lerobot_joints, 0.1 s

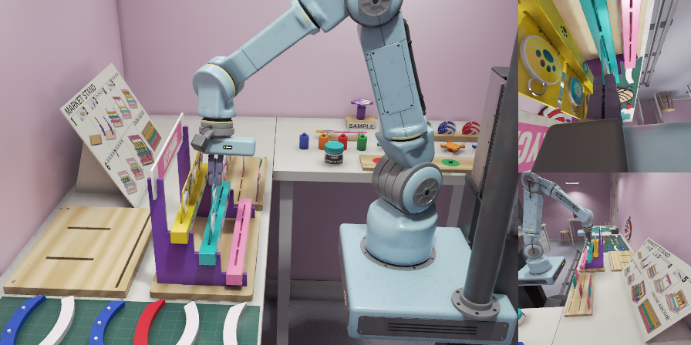R joints -31 13 -30 117 11 61 57, 459 83 1009, 3 26 -97, -100 -1 -4, 1. Torso joints 466. Base. Camera 308 1057 1498, 6 -90 -44, -100 -6 0
{"j1.pos": -30.5, "j2.pos": 12.9, "j3.pos": -29.9, "j4.pos": 117.5, "j5.pos": 10.8, "j6.pos": 61.1, "j7.pos": 57.1, "grip.pos": 1, "t1.pos": 466.3, "forward.pos": 0.0, "left.pos": 0.0, "turn_left.pos": 0.0}

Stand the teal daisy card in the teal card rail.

{"j1.pos": -30.5, "j2.pos": 12.9, "j3.pos": -29.8, "j4.pos": 117.7, "j5.pos": 11.0, "j6.pos": 61.0, "j7.pos": 57.0, "grip.pos": 0, "t1.pos": 466.3, "forward.pos": 0.0, "left.pos": 0.1, "turn_left.pos": 0.0}
